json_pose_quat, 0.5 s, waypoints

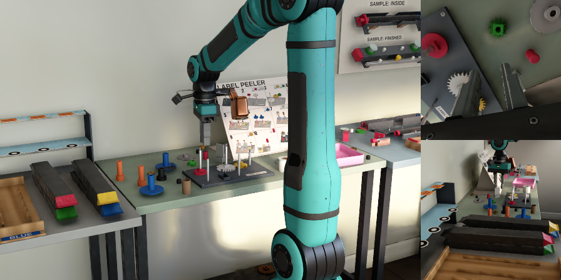R 567 165 86, 0 -1 -100, 100 9 -1, 26. Camera -1042 405 568, 95 -15 -28, -16 -99 -1
{"arm": {"position": [0.567, 0.165, 0.086], "rotation": [0.001, 0.674, 0.738, -0.005], "gripper": 0.026}}

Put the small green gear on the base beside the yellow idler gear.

{"arm": {"position": [0.584, 0.204, 0.054], "rotation": [-0.001, 0.703, 0.711, 0.000]}}
